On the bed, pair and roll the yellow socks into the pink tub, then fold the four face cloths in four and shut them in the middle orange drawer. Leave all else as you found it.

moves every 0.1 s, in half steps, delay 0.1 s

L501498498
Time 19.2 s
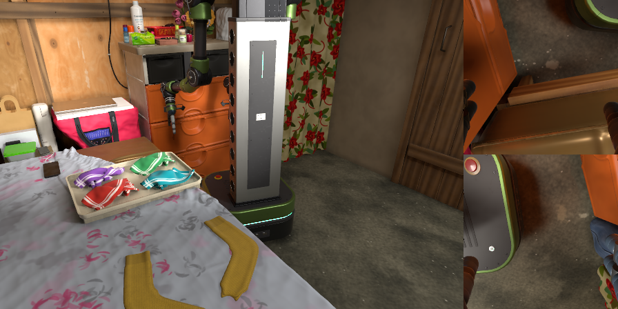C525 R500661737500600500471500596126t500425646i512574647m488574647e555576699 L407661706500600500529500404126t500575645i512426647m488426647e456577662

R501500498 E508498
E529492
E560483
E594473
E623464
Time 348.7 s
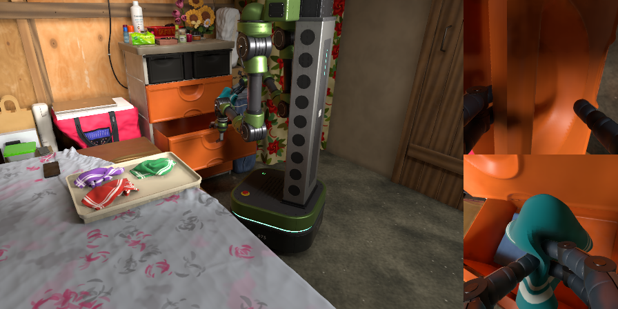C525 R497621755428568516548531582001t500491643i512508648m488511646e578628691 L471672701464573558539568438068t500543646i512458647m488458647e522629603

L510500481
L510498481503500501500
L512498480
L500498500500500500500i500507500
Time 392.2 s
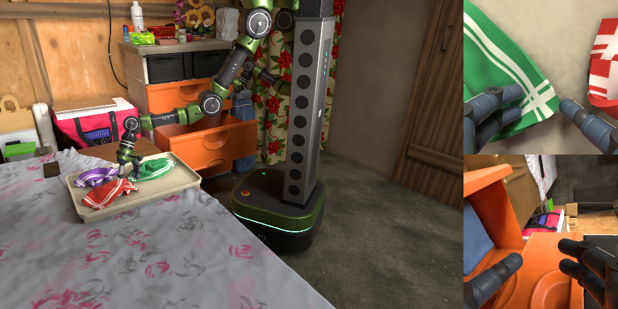C525 R478612723408531476470405493036t500473645i512526647m488526647e593603690 L385669561503600506455507411037t500527645i512473646m488473646e473593594

Lt500501501m500500501
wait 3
L503504501502500499500t500496500i500504500m500506499
L504504503504498498500t500495500
L505504504505498497500i500504500
L506504506507498496500t500495500i500504500m500505500
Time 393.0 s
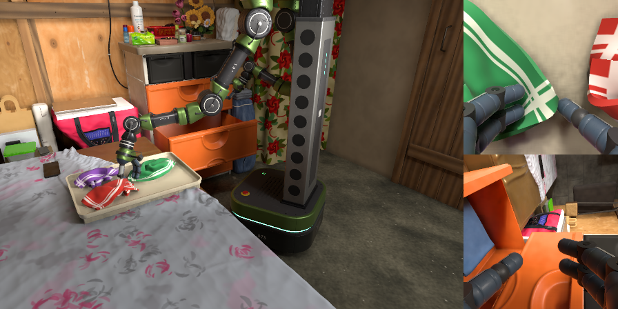C525 R478613723408531476470405493036t500473645i512526647m488526647e593603690 L385669561503600507455508411030t500524645i512476646m488478646e473593594

L507504508509500495500t500496500i500504500m500504500
L507504508509500495500t500496500i500504500m500504500
L507504508507500496500t500496500i500504500m500504500
L508504507507500496500t500496500i500504500m500504500
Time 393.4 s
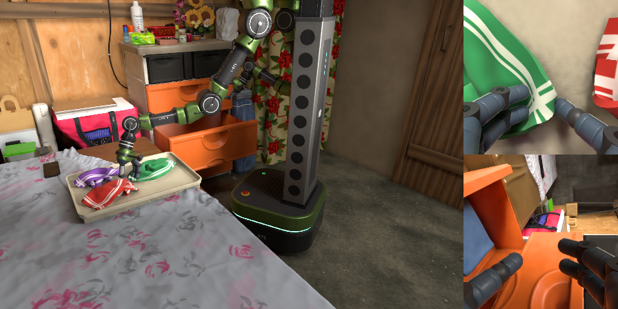C525 R478612723408531476470405493036t500473645i512526647m488526647e593603690 L386669562505599511456512411021t500520645i512481646m488482646e472592593

L508504507507500496500i500504500m500504500
L507504505509500495500t500497500i500504500m500504500
L506504506t500497501i500504500m500504500
L506504506507500496500i500504500m500504500
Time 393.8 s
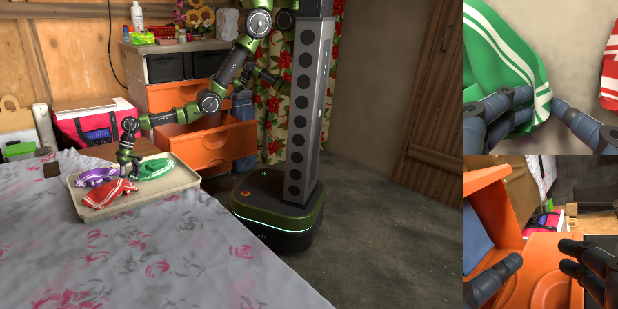C525 R478612723408531476470405493036t500473645i512526647m488526647e593603690 L386669563507599514456516412013t500515645i512485646m488486646e471591592

L507504508507500496500t500497501i500504500m500504500
L508506507509500495500t500497500i500504500m500504500
L507506505t500496500i500504500m500504500
L506504503i500504500m500504500
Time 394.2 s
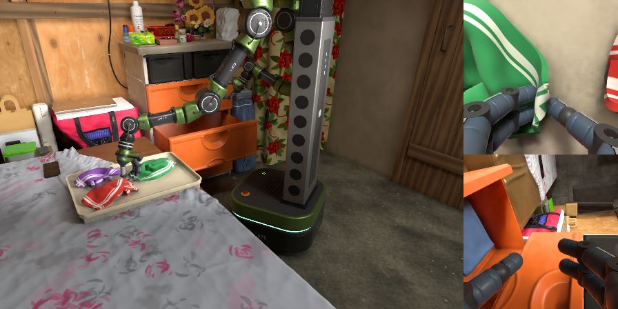C525 R478612723408531476470405493036t500473645i512526647m488526647e593603690 L386669564509598518456520412005t500511645i512489646m488490646e470591592

Lt500497501i500505500m500505500
Lt500496501i500505500m500505500
Lt500501500i500506500m500506500
Li500507499m500507499
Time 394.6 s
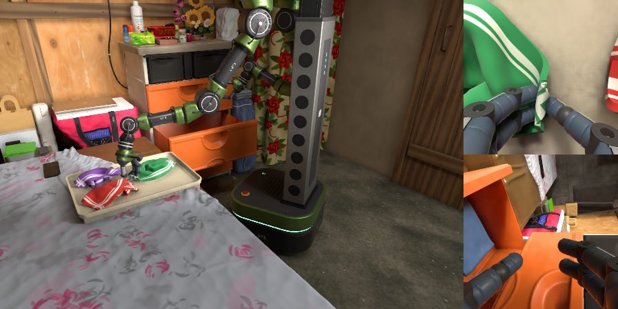C525 R478612723408531476470405493036t500473645i512526647m488526647e593603690 L386669564509598518456520413003t500511646i512491648m488492648e470591592

Li500508499m500503499
Lt500499500i500506499m500503499
Lt500488495i500510495m500510495
Lt500478489i500517490m500518491
L502498499t500471483i500523486m500524486
L504490503500498500500t500472484m500524487
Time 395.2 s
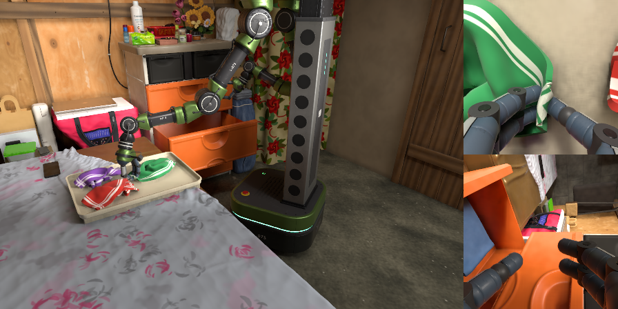C525 R478613723408531476470405493036t500473645i512526647m488526647e593603690 L387669564509598518456521413001t500512645i512494647m488494647e470591592

L506478503500496500500
L509460504498494501500
L510442506496492502500i500522488
L511430508496490502500
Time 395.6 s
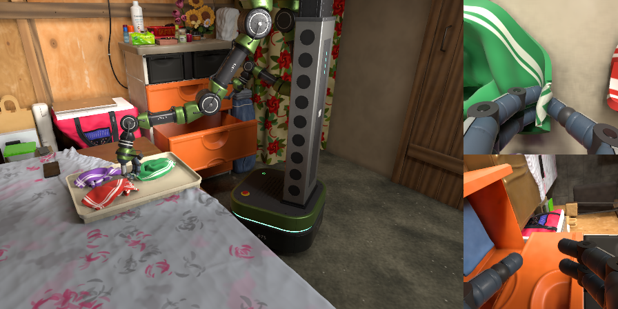C525 R478612723408531476470405493036t500473645i512526647m488526647e593603690 L387665565509598518458520412001t500512645i512494647m488494647e473593593

L513422511497486504500
L514426513501482511500
L517434514506478519500
L517444514510474527500
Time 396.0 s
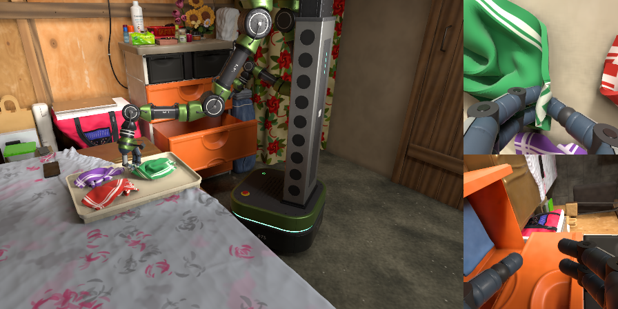C525 R478612723408531476470405493036t500473645i512526647m488526647e593603690 L389654566503598518464518408000t500512645i512494647m488494647e478596595

L518448516511472528500
L516452516512472530500
L515454519513472529500
L516454521515472528500
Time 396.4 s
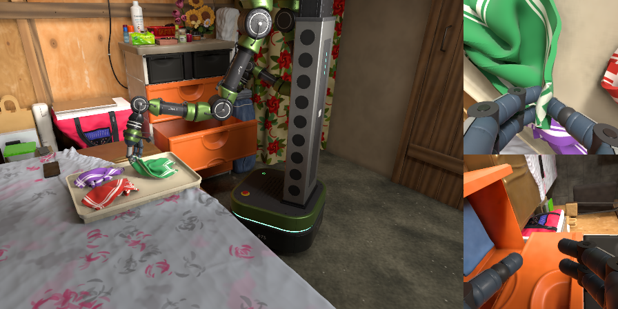C525 R478612723408531476470405493036t500473645i512526647m488526647e593603690 L391646569485596522476518405000t500512645i512495647m488494647e487600596

L517452523514472526500
L517448523516472525500
L518446524519472526500
L518444524521472525500
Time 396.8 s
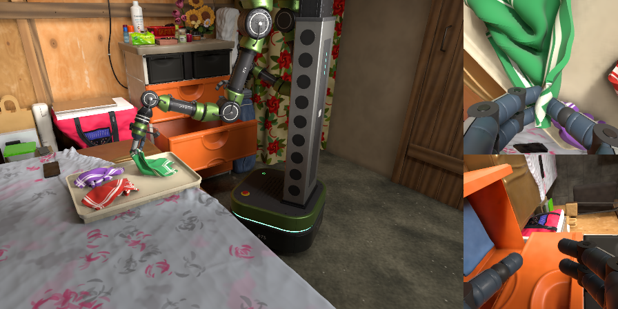C525 R478612723408531476470405493036t500473645i512526647m488526647e593603690 L393638573466591526488523403000t500511644i512495647m488494647e495603598

L517444527521472525500
L518444529521474523500
L519444531523474522500
L517444532525474521500
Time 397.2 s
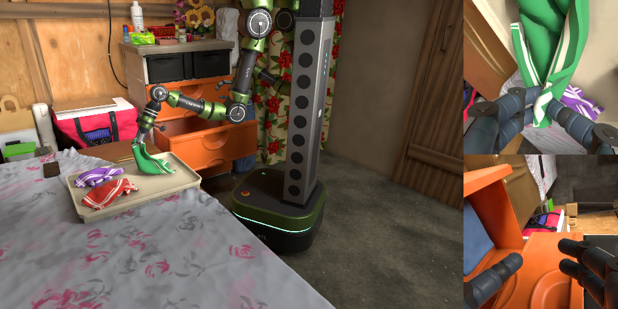C525 R478612723408531476470405493036t500473645i512526647m488526647e593603690 L395629577450582529499533406000t500510644i512494647m488494647e502605600

L516444530525474521500
L512460523
L509476513511490508500
Lt500475486
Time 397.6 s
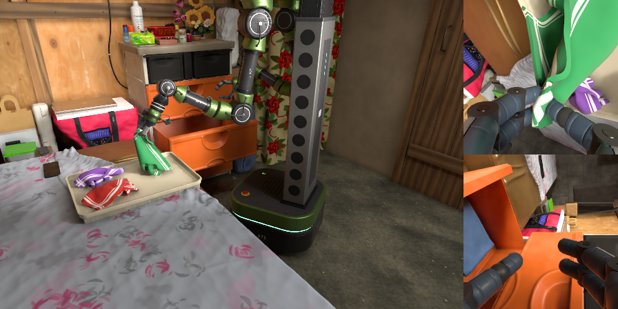C525 R478612723408531476470405493036t500473645i512526647m488526647e593603690 L397621581438572531507544411000t500510644i512494647m488495647e507606602

hold
hold
L506480511508492507500
L512462523517484514500
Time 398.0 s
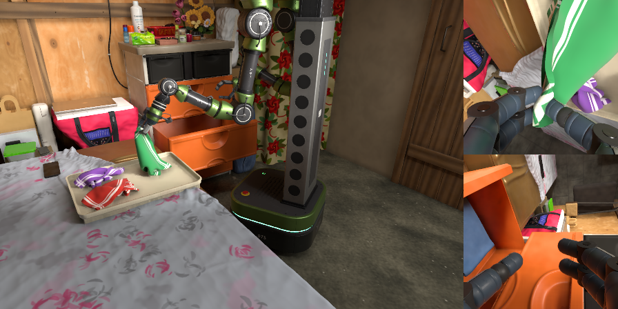C525 R478612723408531476470405493036t500473645i512526647m488526647e593603690 L397620582437571531508546411000t500510644i512494647m488495647e507606602

L516448534523478517500
L519442540527476517500
L518442542529476516500
L518440542532478517500
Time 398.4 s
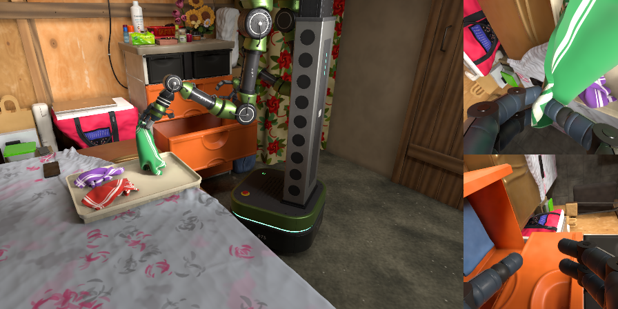C525 R478612723408531476470405493036t500473645i512526647m488526647e593603690 L399612587428562531513557419000t500509644i512494647m488495647e512606604

L520440546534478516500
L519438549534478516500
L520440550534480513500
L518438554533482511500
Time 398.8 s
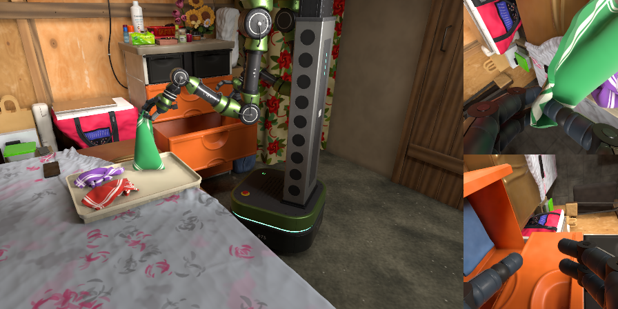C525 R478612723408531476470405493036t500473645i512526647m488526647e593603690 L401602595419549531517572433000t500509644i512494647m488495647e517607605

L519440556535482510500
L518440558535484510500
L519440560536486508500
L517440561535488506500
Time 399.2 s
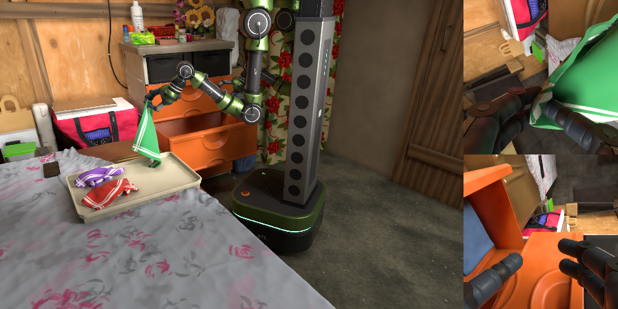C525 R478613723408531476470405493036t500473645i512526647m488526647e593603690 L404593604413538531519584450000t500509643i512494647m488495647e519607606

L517442561537488505500
L515444562536488503500
L516446564536490503500
L516446564533492503500
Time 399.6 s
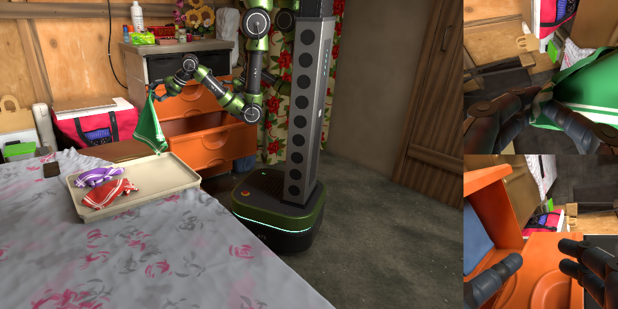C525 R478612723408531476470405493036t500473645i512526647m488526647e593603690 L406583614409529531519593469000t500508643i512494647m488495647e518607606

L515450562532494501500
L514454559530496500500
L511462551524498498500
L510470540520498498500
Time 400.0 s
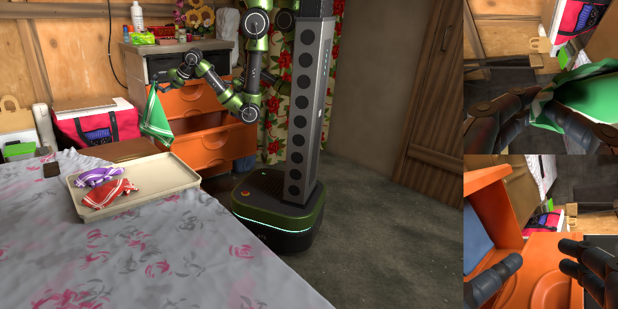C525 R478613723408531476470405493036t500473645i512526647m488526647e593603690 L408575624408523532519597486000t500508643i512495647m488495647e516607606

L507480526
L504490512507500501500
hold
hold
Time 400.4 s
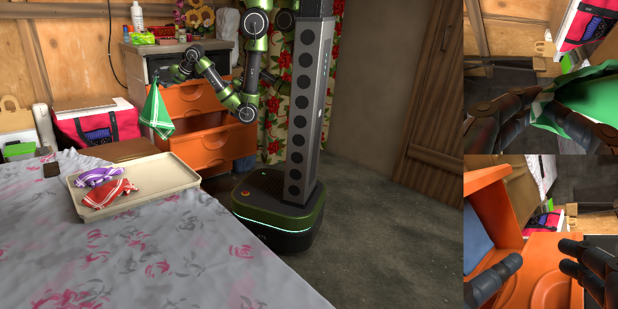C525 R478613723408531476470405493036t500473645i512526647m488526647e593603690 L409572628408521532520598493000t500508643i512495647m488495647e515607606

L502498499
hold
hold
hold
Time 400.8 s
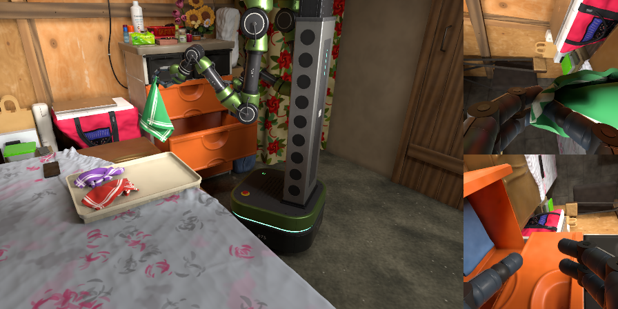C525 R478613723408531476470405493036t500473645i512526647m488526647e593603690 L409572628408521533520598493000t500508643i512495647m488495647e515607606

hold
hold
hold
hold
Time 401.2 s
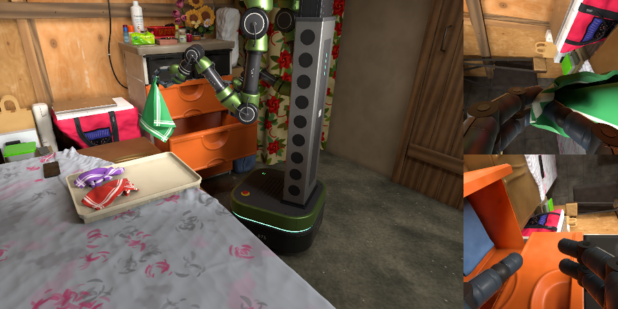C525 R478613723408531476470405493036t500473645i512526647m488526647e593603690 L409572628408521533520598493000t500508643i512495647m488495647e515607606

hold
B500501502
B500505508
B499511517
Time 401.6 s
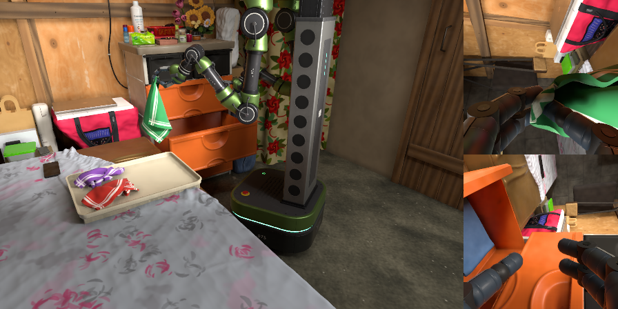C525 R478613723408531476470405493036t500473645i512526647m488526647e593603689 L409572627408521532520598493000t500508643i512495647m488495647e515607605

B498518527
B497523536
B496528544
B496533552
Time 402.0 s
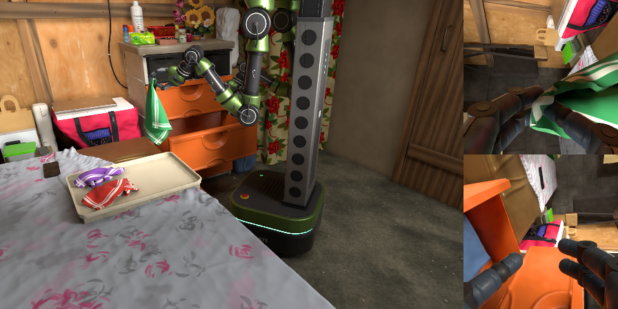C525 R469613707410531468471405490036t500473645i512526647m488526647e585603683 L408572607405521524520598495000t500508643i512495647m488495647e516607592

B495538560
B494542566
B493546571
B493548576
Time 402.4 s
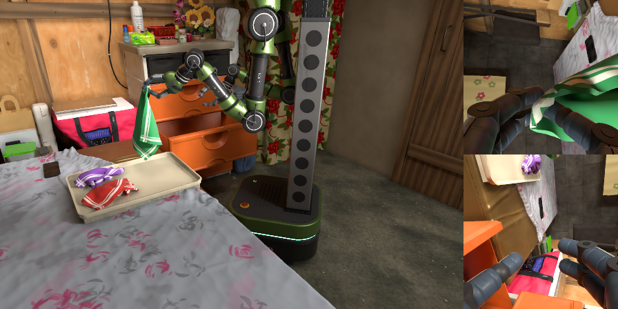C525 R454613674418531453473405485036t500473645i512526647m488526647e572603670 L412572563402521507521598499000t500508643i512495647m488495647e522607567

B492550580
B491552582
B491553583
B491553584
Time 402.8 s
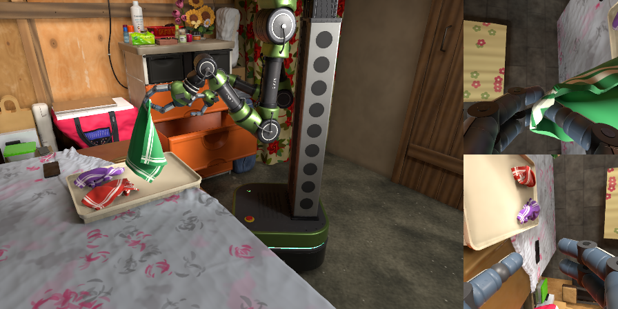C525 R445613626431531435477405479036t500473645i512526647m488526647e560603650 L430572509404521484521598504000t500508643i512495646m488496647e536607538

B492553584
B492552582
B492549579
B492547574
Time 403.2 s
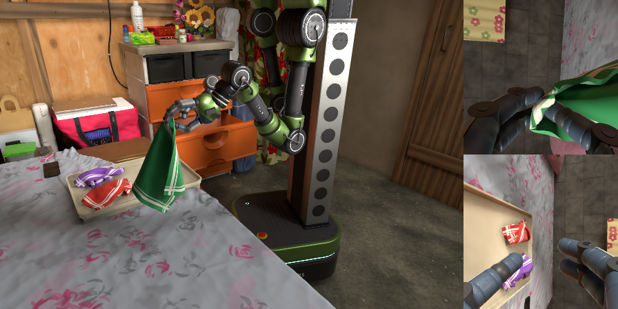C525 R447613576449531420483405474036t500473645i512526647m488526647e553603627 L461573459410521461519598509000t500508643i512495646m488496647e556607513

B494544570
B494541564
B495536557
B496532550
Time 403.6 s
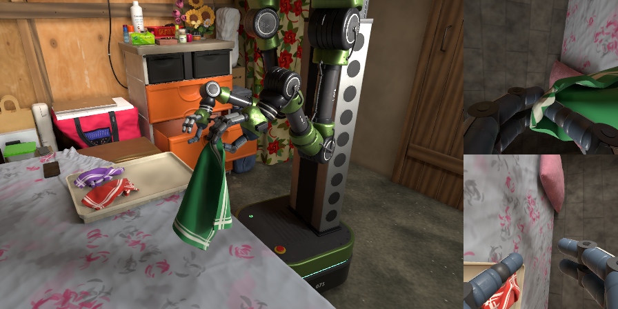C525 R458613536466531411488405471036t500473645i512526647m488526647e552603609 L495573424420521444517598512000t500508643i512495646m488496647e576607497

L500496504500498500500 B497526542
B497521533
B498515524
B499509515
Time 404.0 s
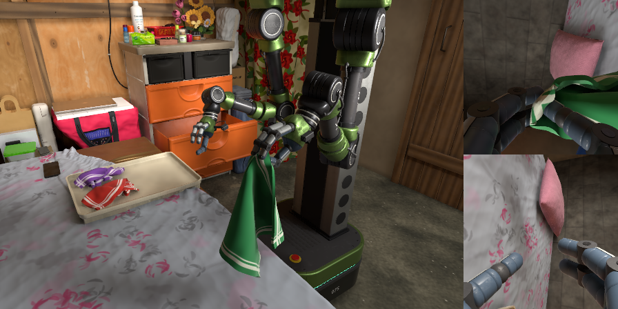C525 R468612515476531408492405470036t500473645i512526647m488526647e552603599 L517572408427521435515598514000t500508643i512495646m488496647e588607490

hold
hold
B500500500
hold
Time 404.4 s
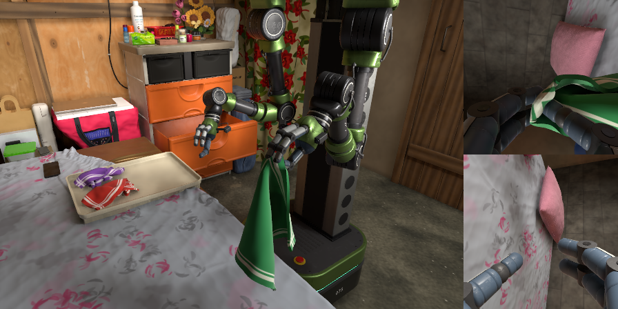C525 R469613512478531408492405470036t500473645i512526647m488526647e552603598 L521572406428521433515598515000t500508643i512495646m488496647e589607490

L497500505500502500500
L487500513500506500500
L472502524500510500500
L459502533499516502500
